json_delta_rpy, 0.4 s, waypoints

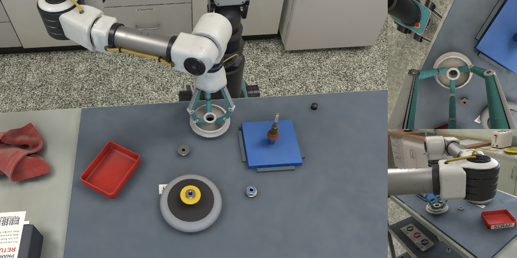R 479 -118 39, 0 0 -100, 100 -2 0, 30, tips 0 -20 199, 20 12 199, -18 11 199. Camera 1156 -206 928, -58 4 -81, 9 100 -2

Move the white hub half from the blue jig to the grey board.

{"arm": {"position": {"x": 0.1, "y": -0.5, "z": -13.2}, "grip": 0.09, "thumb": {"thumb_x": 0.0, "thumb_y": 13.6, "thumb_z": -4.5}, "index": {"index_x": -18.2, "index_y": -9.8, "index_z": -6.6}, "middle": {"middle_x": 18.9, "middle_y": -9.4, "middle_z": -7.0}}}
